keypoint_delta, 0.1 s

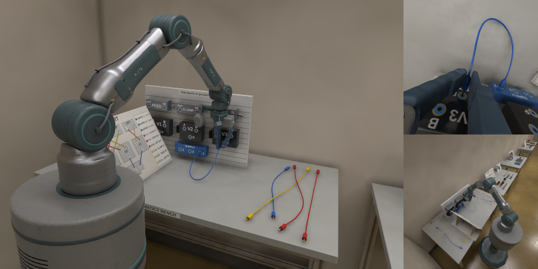R 94 468 1272, 4 99 10, -92 0 40, 10. Base. Camera 593, 1 31 95, 100 -3 0

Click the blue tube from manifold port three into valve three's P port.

R501500503498500504506500500
